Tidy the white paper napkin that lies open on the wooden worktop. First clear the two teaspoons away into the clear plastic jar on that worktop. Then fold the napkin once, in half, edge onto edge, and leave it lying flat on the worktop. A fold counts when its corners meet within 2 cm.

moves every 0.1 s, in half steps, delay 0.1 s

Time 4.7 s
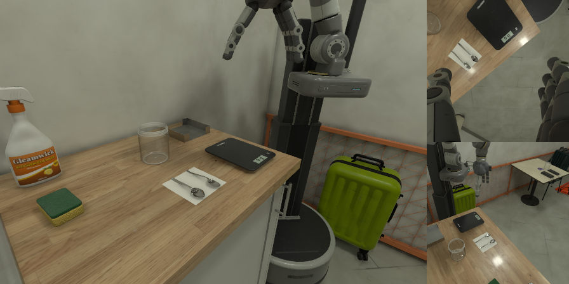C524 R533506411500600500600500506152t500408676i530590678m500590678r470590678e583414493

hold
Ri500503499r500503499
Ri500513494r500513494
Ri500520490r500520490
Ri500528482r500528482
Ri500522485r500522485
Ri500515489r500515489
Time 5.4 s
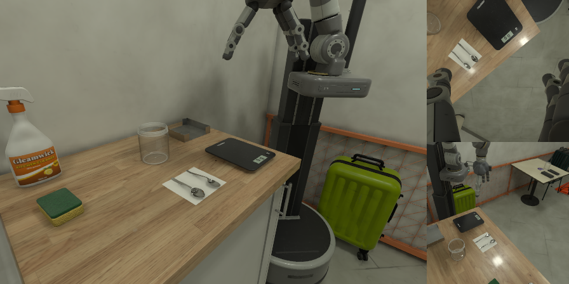C524 R533506411500600500600500506152t500408676i530609669m500590678r470609669e583414493

Ri500508494r500508494
hold
Rt500501500m500499500
R496506500500506500500t500509500m500491500
R490516499500514498500t500512500m500488500
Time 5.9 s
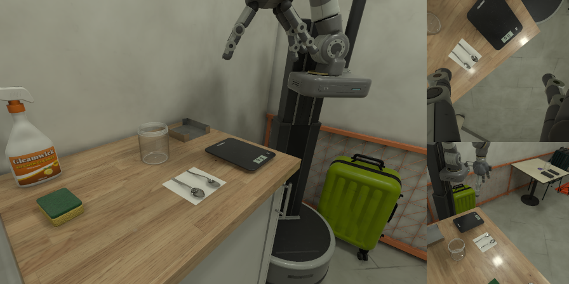C524 R533506411500600500600500506152t500407676i530625657m500590678r470625657e583414493

R484526496500522498500t500511500m500489500
R480536494500528498500t500509499m500490499
R477540494500532498500t500508499m500489499
R477540494500534496500t500507500m500489500
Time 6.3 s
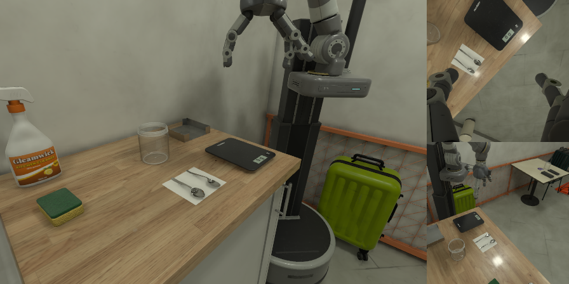C524 R530511410501600500599499489132t500420676i530625657m500576679r470625657e578416492

R474542495498536496500t500507500m500488500
R474542495498536498500t500507500m500488500
R476542496500536498500t500507500m500488500
R477542494500534498500t500508500m500488500
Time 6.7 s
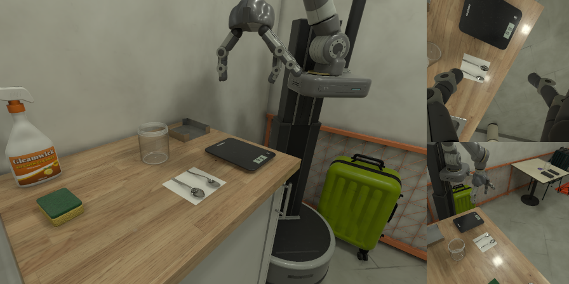C524 R524521409505600499593496462110t500428676i530625657m500562678r470625657e571420489

R474542495500534498500t500508499m500488499
R474542497500536498500t500509499m500488494
R476540496498536498500t500510500m500488489
R477542494498534498500t500510500m500487484e471524493
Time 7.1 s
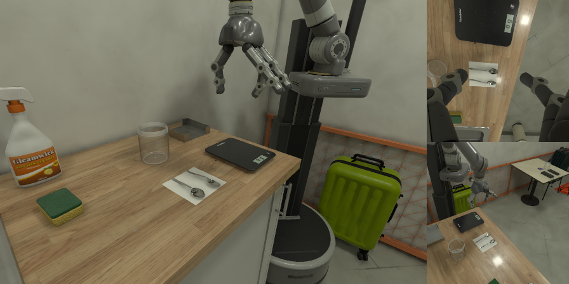C524 R519530408506600499578494438087t500437676i530625657m500547676r470625657e565425485

R474542495500536498500t500510500m500489487
R474542495500536498500t500510499m500489492
R477542494500534498500t500512493m500490498
R476542496498534498500t500512488m500488500
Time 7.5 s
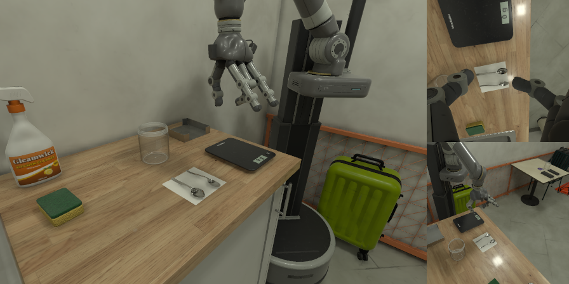C524 R513540407508600497558493419061t500448676i530625657m500532660r470625657e559430483

R474542497498536498500t500513484m500488500
R474542495500536496500t500512487m500495500
R477542494500534496500t500509493m500495500
R475542493500534498500t500507497m500497500
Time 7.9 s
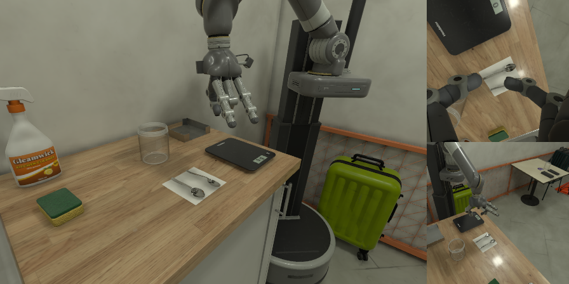C524 R508549405510599495533492406032t500464661i530625657m500519660r470625657e554436479

R476542496498536498500t500505500
R474540495498536498500t500505501
R474542497500536498500t500507501
R474542495500536498500t500506500
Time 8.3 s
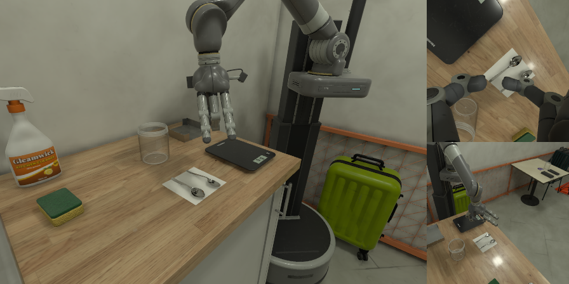C524 R502559404511599492506491401022t500471658i530625657m500516660r470625657e549442476

R476542496500534498500t500506500
R476542496500534498500t500505500e480528494
R476542496498536498500t500505500
R474542495498536498500t500501499m500498499
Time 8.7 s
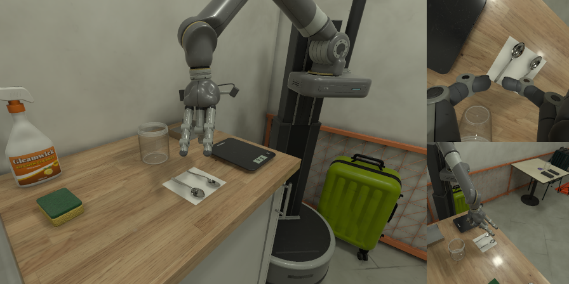C524 R496569403510599490478492403015t500478658i530625657m500516660r470625657e545448473

R476542496500536498500t500502498i500497502m500495498r500497502
R476540496500534498500t500501499i500499500m500498499r500499500
R476540496500534498500t500503499i500497503m500496499r500497503
R476538498500532498500t500502501i500502498m500503501r500502498
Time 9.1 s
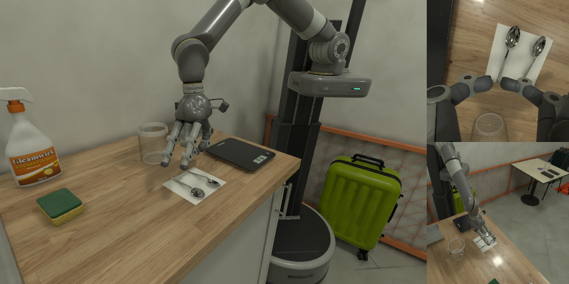C524 R491578402509599487452493413010t500480657i530622659m500513659r470622659e542455470

R482532496500526498500
R486522497498518500500
R492512499500512502500
Ri500503497r500503497
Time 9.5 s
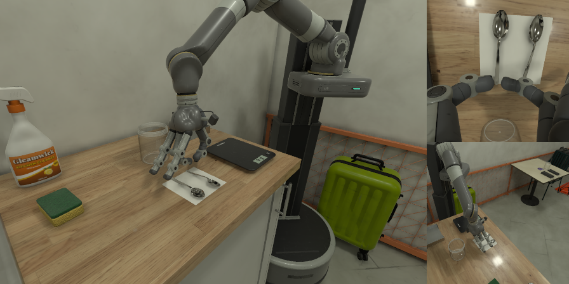C524 R487585401509599485435494424010t500482658i530620661m500515660r470620661e539461467

R500500500500500500500i500503497r500503497
R500500500i500503497r500503497
Ri500503497r500503497
R504508496i500503497r500503497
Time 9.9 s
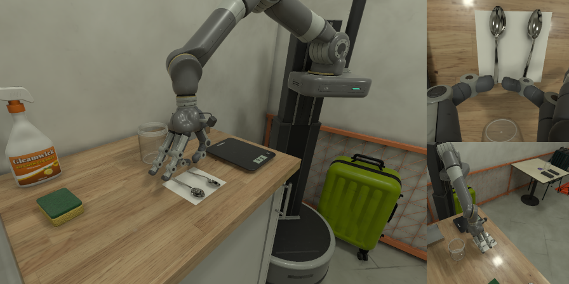C524 R486586401508599485433494426011t500482658i530618663m500516660r470618663e539462467

R507520493
R507532491500498500500
R505536490r500506495
R505530494i500506495r500506495
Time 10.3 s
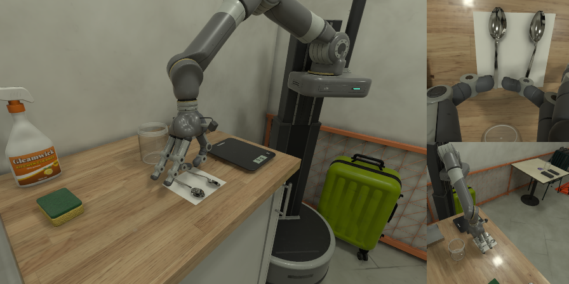C524 R487590400508599486434494425011t500482658i530616665m500516660r470616665e539464466

R502522498
R500512500r500505496
Ri500505496r500505496
R500502500i500505496r500505496
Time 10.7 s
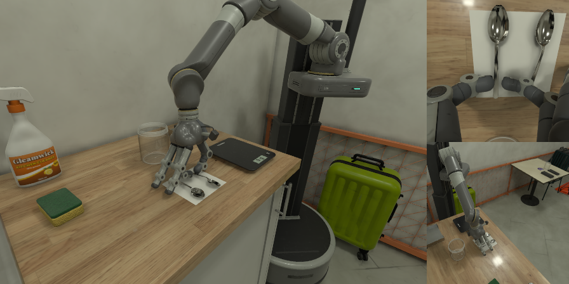C524 R488595399508599486434494425010t500482658i530618663m500516660r470619662e538467464

Rt500499500i500505496r500504496
Ri500504496
R500500500i500503497r500503497
R500498500r500505496
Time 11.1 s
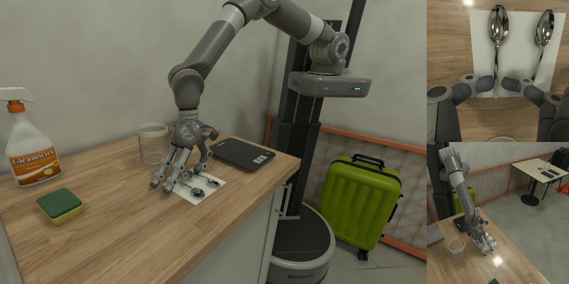C524 R488595399508599486434494425010t500482657i530622659m500516660r470621660e538467464

R500496500t500499501
Rr500503497
hold
hold
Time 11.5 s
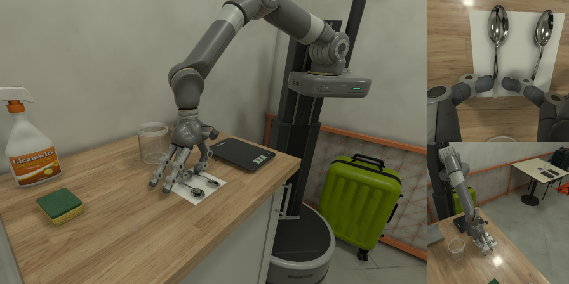C524 R488595399508599486434494425011t500481658i530624657m500516660r470625657e538467464

Rt500505500m500495500
hold
Rt500505500
Rt500504500m500495500
Rt500504500m500495501
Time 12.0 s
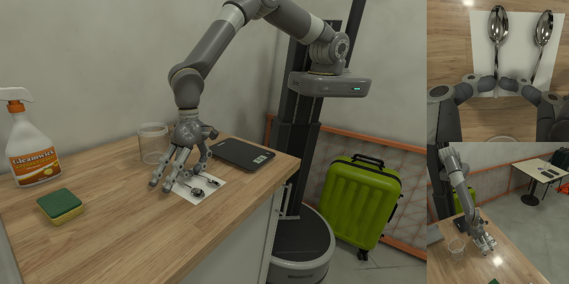C524 R488595399508599485434494425003t500485658i530624657m500512660r470625657e538467464

Rt500504499m500496500
Rt500500499m500499499
Rt500502498i500498502m500496497r500497503
Ri500493506m500495496r500493506
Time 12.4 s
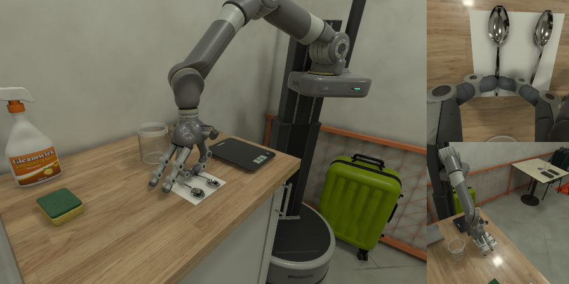C524 R487595399508599485434494425000t500487659i530624657m500509661r470625657e538467464

Rt500503498
Ri500493506m500495497r500494505
R500496500i500494504r500494504
R500484500
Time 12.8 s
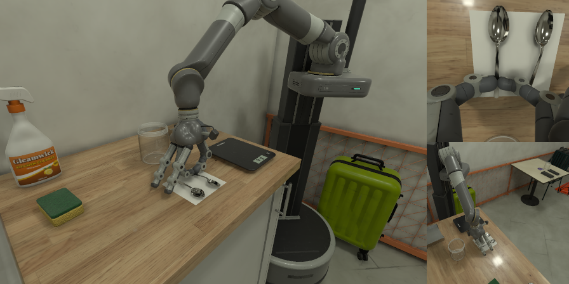C524 R488595399508599485434494425000t500487658i530618663m500509660r470618662e538467464

R500468500i500497502r500495503
R500458500i500497502m500495498r500496503
R502456500
R502462500
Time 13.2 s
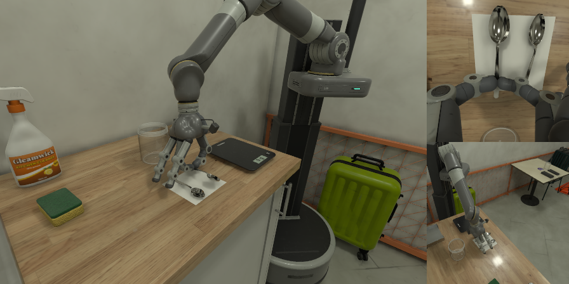C524 R487589399508599485434494425000t500487658i530613666m500509660r470612666e540463465

R502474500
R500488500
hold
R500500500
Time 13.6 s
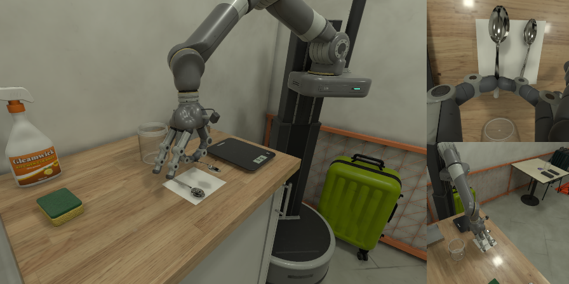C524 R488583399508599485434494425000t500487658i530611667m500509660r470610668e541459466

hold
R498496504
R483484514
R465470525500496504500
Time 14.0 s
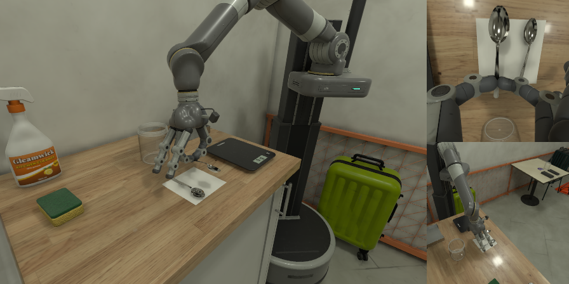C524 R487582400508599486434494425000t500487658i530611667m500509660r470610668e541459466

R452458533501488510500e501484526
R448450535502480518500e506476525
R453452526504476522500e513470515
R460458518504474524500
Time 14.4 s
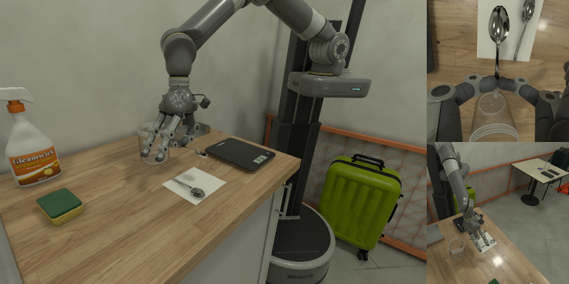C524 R476572406499599487444488418000t500487658i530611667m500509660r470610668e541456471

R464462517506474525500
R464460517506474525500
R470460515504472524500
R472460515503472526500
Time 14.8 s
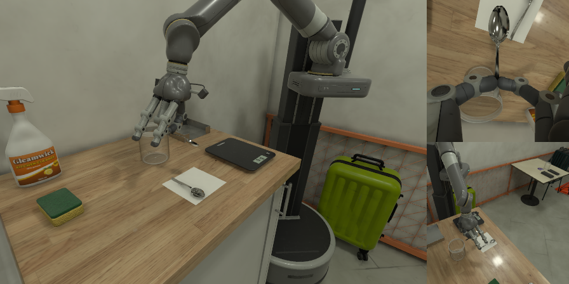C524 R467564410483598488465483408000t500487658i530611667m500509660r470610668e545449473

R472458515503474526500
R474460516504474524500
R476462518504474524500
R478462516504474524500
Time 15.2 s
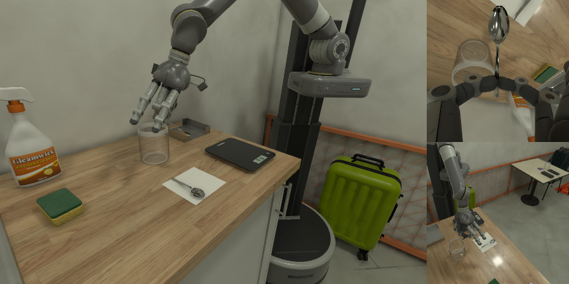C524 R461555413467593485489480403000t500487658i530611667m500509660r470610668e549441477

R482460516504474524500
R484462517504474524500
R484464519503474526500
R486466519503474526500
